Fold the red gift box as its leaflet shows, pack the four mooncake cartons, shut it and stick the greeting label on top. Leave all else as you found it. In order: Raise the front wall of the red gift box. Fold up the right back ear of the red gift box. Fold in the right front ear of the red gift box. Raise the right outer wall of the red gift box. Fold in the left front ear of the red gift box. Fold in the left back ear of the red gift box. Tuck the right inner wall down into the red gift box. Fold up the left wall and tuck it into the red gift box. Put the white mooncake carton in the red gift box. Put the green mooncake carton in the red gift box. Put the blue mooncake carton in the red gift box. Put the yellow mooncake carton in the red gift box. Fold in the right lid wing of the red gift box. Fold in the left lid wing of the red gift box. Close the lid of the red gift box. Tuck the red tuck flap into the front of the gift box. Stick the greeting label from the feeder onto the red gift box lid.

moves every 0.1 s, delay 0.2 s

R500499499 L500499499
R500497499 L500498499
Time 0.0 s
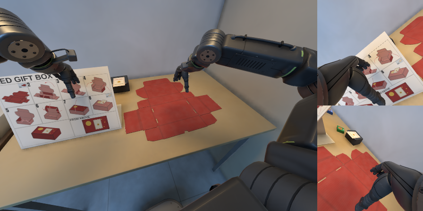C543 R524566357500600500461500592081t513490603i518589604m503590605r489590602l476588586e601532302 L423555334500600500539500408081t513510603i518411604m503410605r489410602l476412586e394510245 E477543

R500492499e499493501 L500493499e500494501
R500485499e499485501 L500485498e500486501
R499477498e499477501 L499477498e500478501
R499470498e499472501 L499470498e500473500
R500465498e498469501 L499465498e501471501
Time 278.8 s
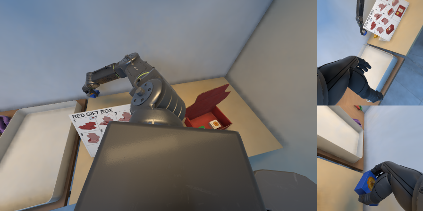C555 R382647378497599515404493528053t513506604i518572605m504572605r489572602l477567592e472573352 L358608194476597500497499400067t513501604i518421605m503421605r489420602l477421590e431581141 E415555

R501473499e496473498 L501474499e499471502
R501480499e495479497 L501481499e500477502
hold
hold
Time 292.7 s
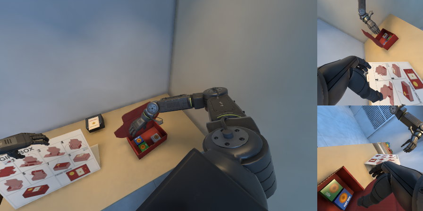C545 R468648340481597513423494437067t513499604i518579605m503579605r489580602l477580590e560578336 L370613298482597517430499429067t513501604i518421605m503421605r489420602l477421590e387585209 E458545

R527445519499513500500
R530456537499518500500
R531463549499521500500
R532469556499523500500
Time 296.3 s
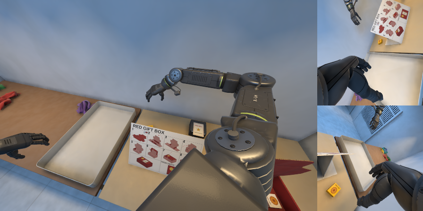C545 R494610371491598520401494484067t513500604i518579605m503579605r489580602l477580590e586558326 L371613298482597517430500429067t513501604i518421605m503421605r489420602l477421590e390585209 E458545

B505503507
R503499498
hold
hold
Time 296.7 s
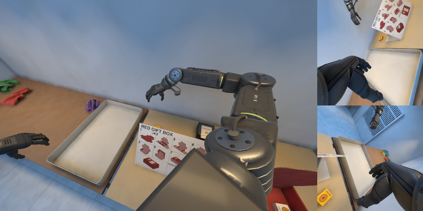C546 R494610371490598520401493484067t513500604i518579605m503579605r489580602l477580590e583558327 L371613297482597517430500429067t513501604i518421605m503421605r489420602l477421590e388585208 E458545

hold
hold
hold
hold
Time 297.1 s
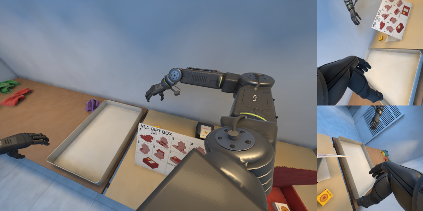C545 R493610371490598520401493484067t513500604i518579605m503579605r489580602l477580590e582558328 L370613298482597517430499429067t513501604i518421605m503421605r489420602l477421590e387585209 E458545

hold
R501501498 L501501498
R500508499e498510501 L500508499e500508502
R499517499e498519501 L500517499e500517502
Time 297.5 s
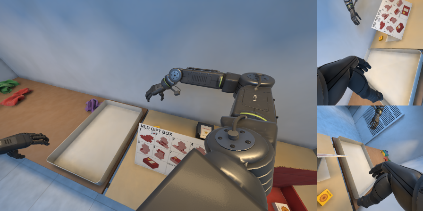C545 R494610371490598520401493484067t513500604i518579605m503579605r489580602l477580590e582558328 L370613298482597517430499429067t513501604i518421605m503421605r489420602l477421590e387585209 E458545

R500525499e498526501 L500525499e500525502
R500528499e499529501 L500528499e501528502
R501527499e499528501 L500527499e501528502
R501521498e499525501 L501521498e500523502
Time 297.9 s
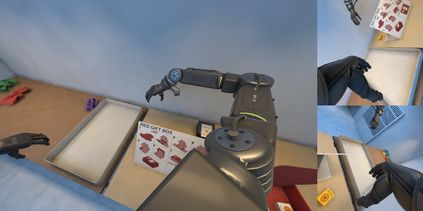C545 R493610371490598520401493484067t513500604i518579605m503579605r489580602l477580590e582558328 L370614298482597517430499429067t513501604i518421605m503421605r489420602l477421590e387585209 E458545

hold
R500504498
hold
hold
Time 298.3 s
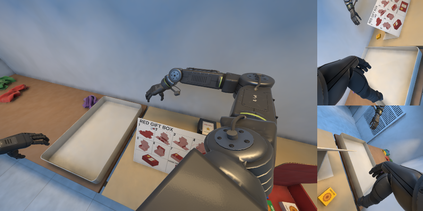C545 R494610371490598520401493484067t513500604i518579605m503579605r489580602l477580590e582558328 L370613298482597517430499429067t513501604i518421605m503421605r489420602l477421590e387585209 E458545

hold
R501522499 L500500499
R501543499
R502560498
R502564498
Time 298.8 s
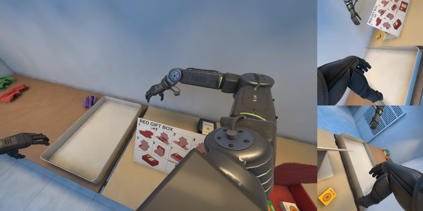C545 R494611371490598520401493484067t513500604i518579605m503579605r489580602l477580590e582559328 L370613298482597517430499429067t513501604i518421605m503421605r489420602l477421590e387585209 E458545

R502564498
R502562498
R502560498e484522506
R501558498e482526505
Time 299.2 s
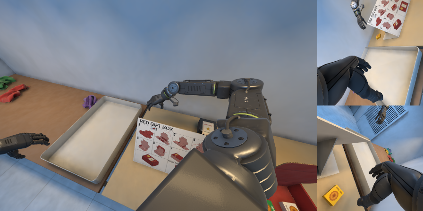C545 R494631371490598519401493484067t513500604i518579605m503579605r489580602l477580590e579565330 L370613298482597517430499429067t513501604i518421605m503421605r489420602l477421590e387585209 E458545

R500557499e481528504
R500557498
R501557498
R501554498
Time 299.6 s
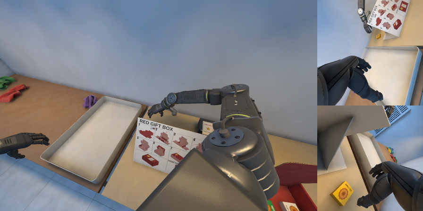C545 R494650371490598519402493484067t513500604i518579605m503579605r489580602l477580590e574572331 L370613298482597517430499429067t513501604i518421605m503421605r489420602l477421590e387585209 E458545

R501539498
hold
hold
hold
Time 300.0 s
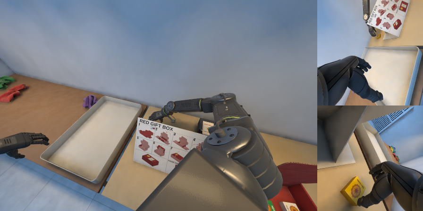C545 R494666371490598519402493484067t513500604i518579605m503579605r489580602l477580590e568583330 L370613298482597517430499429067t513501604i518421605m503421605r489420602l477421590e387585209 E458545

R501500499
hold
hold
R501512499500501500500
R502525499500502500500
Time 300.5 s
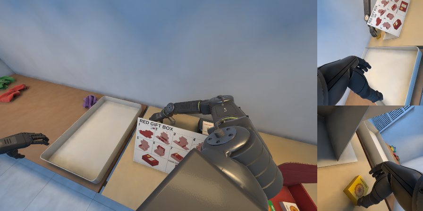C545 R494670371490598520401493484067t513500604i518579605m503579605r489580602l477580590e567584330 L370613298482597517430499429067t513501604i518421605m503421605r489420602l477421590e387585209 E458545

R502533498
R502533498
R501524498
hold
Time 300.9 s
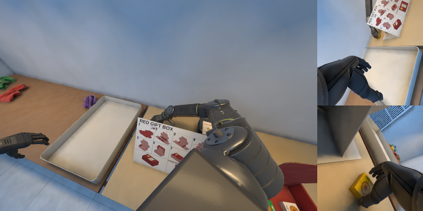C545 R495677371490598519401493486067t513500604i518579605m503579605r489580602l477580590e565589329 L370613298482597517430499429067t513501604i518421605m503421605r489420602l477421590e387585209 E458545

hold
R501501499
hold
hold
